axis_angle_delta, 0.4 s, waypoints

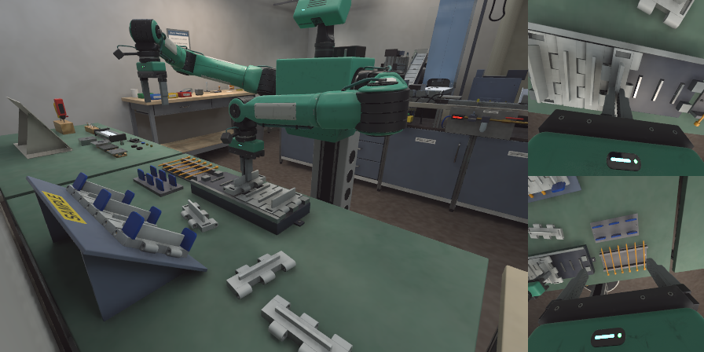R 576 -343 308, 0 0 -100, 0 -100 0, 110. L 489 4 91, 0 0 -100, 0 -100 0, 5. Base. Camera 1035 563 409, -69 -62 -38, -66 75 0

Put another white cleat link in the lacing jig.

right rotation: -0.98 -0.20 0.01 0.1
left position: 0.0 -0.1 -1.7; rotation: -0.61 -0.32 -0.72 0.2; gripper: 0.0
base: 0.0 0.0 0.0
